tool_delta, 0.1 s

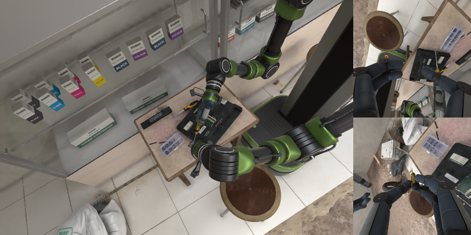R -36 744 366, -42 74 -52, -2 57 82, 0, tips 0 -7 144, 12 14 146, -12 6 145. L -15 723 211, 7 98 20, -81 -6 58, 34, tips 0 26 130, 12 -25 131, -12 -25 131. Camera 1608, -16 87 46, 98 18 0

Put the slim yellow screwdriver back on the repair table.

R510484510515506497499t500505498i500491496m500500500 L498539494501478490501t500500500i500500500m500500500
